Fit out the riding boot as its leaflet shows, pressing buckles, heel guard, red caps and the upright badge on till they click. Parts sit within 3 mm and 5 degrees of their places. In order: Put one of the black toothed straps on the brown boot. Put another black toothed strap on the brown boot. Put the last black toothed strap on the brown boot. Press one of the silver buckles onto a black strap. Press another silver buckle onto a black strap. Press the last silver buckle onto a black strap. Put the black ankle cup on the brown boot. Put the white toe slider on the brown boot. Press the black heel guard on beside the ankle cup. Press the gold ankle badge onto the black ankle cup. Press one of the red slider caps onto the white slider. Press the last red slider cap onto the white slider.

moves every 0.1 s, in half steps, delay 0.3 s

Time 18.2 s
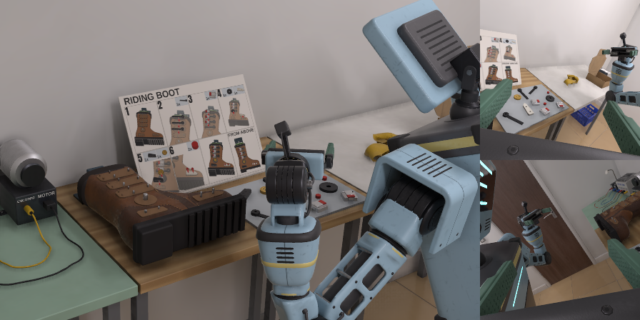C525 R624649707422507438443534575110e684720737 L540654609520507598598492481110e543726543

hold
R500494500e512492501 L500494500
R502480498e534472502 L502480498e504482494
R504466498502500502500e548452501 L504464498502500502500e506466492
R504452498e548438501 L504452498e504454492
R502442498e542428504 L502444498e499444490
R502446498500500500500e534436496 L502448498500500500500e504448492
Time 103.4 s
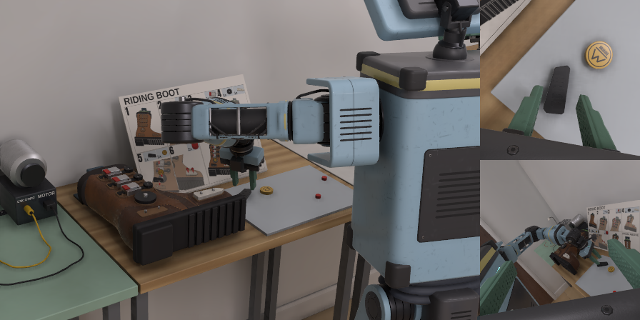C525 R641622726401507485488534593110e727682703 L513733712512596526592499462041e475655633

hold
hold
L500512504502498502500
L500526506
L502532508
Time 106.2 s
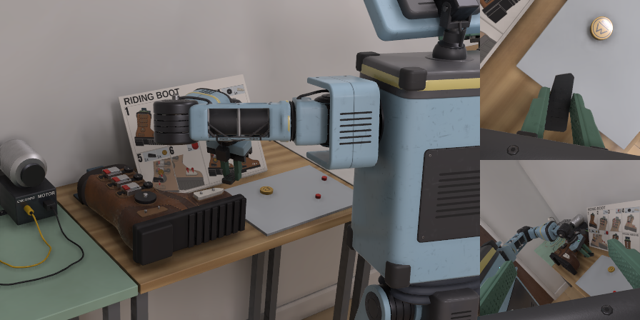C525 R641622726401507485488534593110e727682704 L503719700514596526588500453025e473649619

L427452408498526500500
L425464406500526498500
L423478404500524498500e530496420
L421490400498524500500e529502434
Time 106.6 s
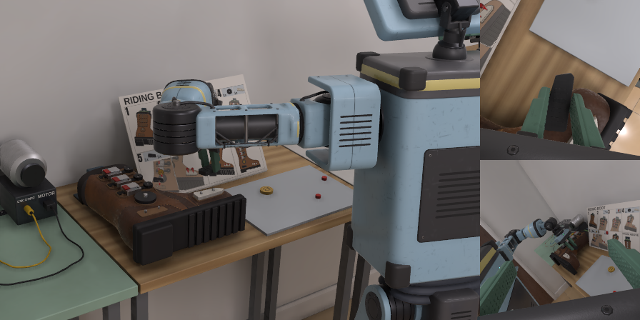C525 R641622726401507485488534593110e727682704 L489705682518596523578500438025e475643596

L421504400498524500500e527500444
L425514404500524498500e524498455
L433524413500520498500
L442524429500518500500
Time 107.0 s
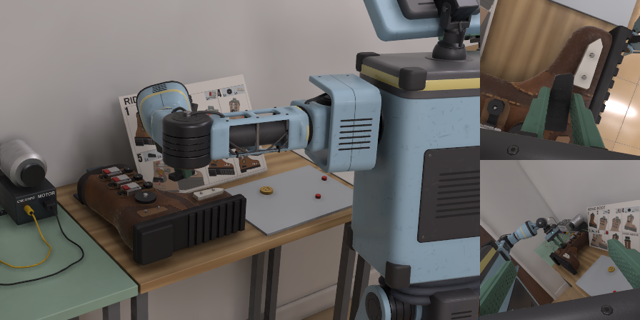C525 R641622726401507485488534593110e727682704 L472701660522596519566500424025e481641579

L459526450498512502500
L474524469498506502500
L487516485
hold
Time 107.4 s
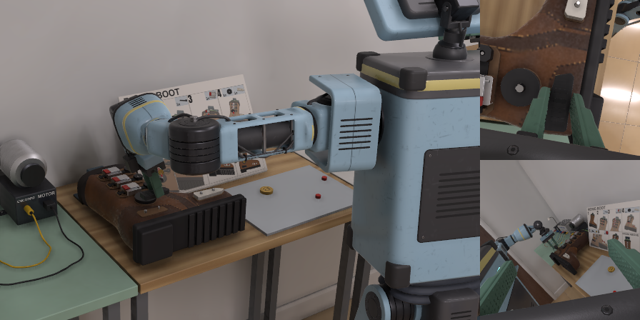C525 R641622726401507485488534593110e727682703 L458706643525595516554500416025e485641571

L500500500500500500500
hold
L502500502
L508504504
L512508507500502500500
L512510507
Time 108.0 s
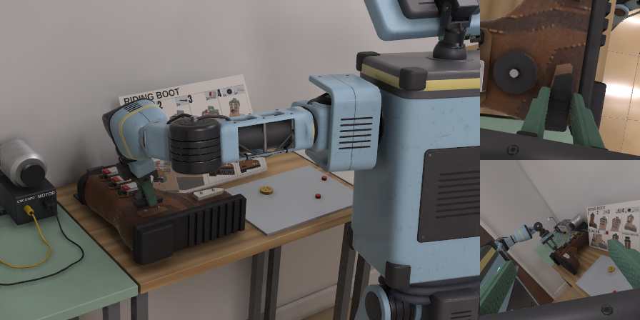C525 R641622726401507485488534593110e727682703 L456708640525596515553500415025e486641571

L508510506
L504510502
L500510500
L500514500
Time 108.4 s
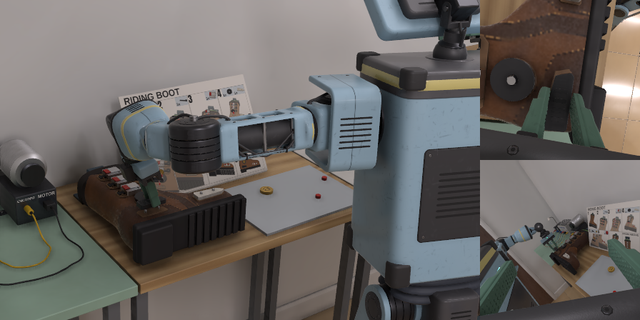C525 R641622726401507485488534593110e727682703 L458710641525596515552500415025e485640571

L500516500
L500522500
L502528502e496510506
L502522502
